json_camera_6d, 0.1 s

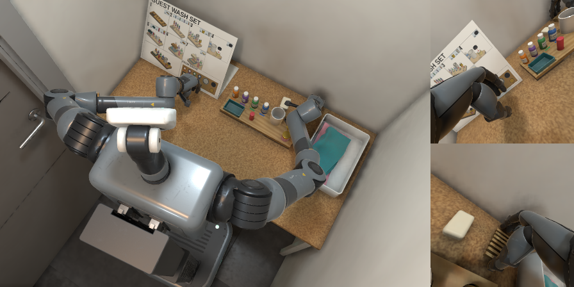R 396 -139 1536, 0 37 93, 56 -77 31, 81, tips 17 -1 124, 28 96 125, 6 97 125, -17 98 121. L -97 -200 1447, 0 36 93, -58 76 -30, 36, tips 17 -20 124, 26 -72 125, 6 -73 125, -15 -73 121. Base. Camera 1408, 0 -36 -93
{"right": {"position": [0.396, -0.139, 1.536], "rotation": [-0.826, -0.525, 0.205, 0.564, -0.766, 0.308], "gripper": 0.081, "thumb": [0.017, -0.001, 0.124], "index": [0.028, 0.096, 0.125], "middle": [0.006, 0.097, 0.125], "ring": [-0.017, 0.098, 0.121]}, "left": {"position": [-0.097, -0.200, 1.447], "rotation": [0.817, 0.538, -0.208, -0.577, 0.760, -0.300], "gripper": 0.036, "thumb": [0.017, -0.020, 0.124], "index": [0.026, -0.072, 0.125], "middle": [0.006, -0.073, 0.125], "ring": [-0.015, -0.073, 0.121]}, "base": [0.000, 0.000, 0.000]}

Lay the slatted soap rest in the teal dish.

{"right": {"position": [0.396, -0.137, 1.542], "rotation": [-0.826, -0.525, 0.205, 0.564, -0.767, 0.307], "gripper": 0.085, "thumb": [0.017, -0.004, 0.123], "index": [0.028, 0.097, 0.125], "middle": [0.006, 0.098, 0.125], "ring": [-0.017, 0.098, 0.121]}, "left": {"position": [-0.097, -0.200, 1.447], "rotation": [0.817, 0.538, -0.208, -0.577, 0.760, -0.300], "gripper": 0.036, "thumb": [0.017, -0.021, 0.124], "index": [0.026, -0.072, 0.125], "middle": [0.006, -0.073, 0.125], "ring": [-0.015, -0.073, 0.121]}, "base": [0.000, 0.000, 0.000]}
